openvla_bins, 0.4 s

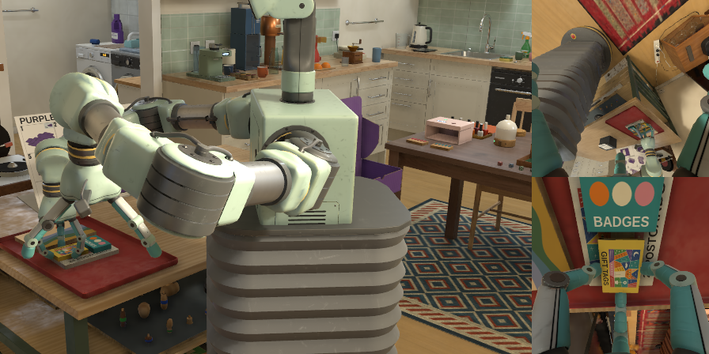R -502 181 1598, -2 95 30, 24 30 -92, 51, tips 0 -37 146, 33 19 146, -22 14 144. L -271 100 1050, -5 87 49, -81 25 -52, 142, tips 0 109 127, 95 -55 129, -95 -55 129. Base. Camera 1587, 3 -95 -30

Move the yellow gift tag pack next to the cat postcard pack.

129 127 130 128 128 128 57 128 116 132 141 141 135 120 133 132 128 128 128 128 128 128 255 128 128 128 128 128 128 128 128 128 128 128 128
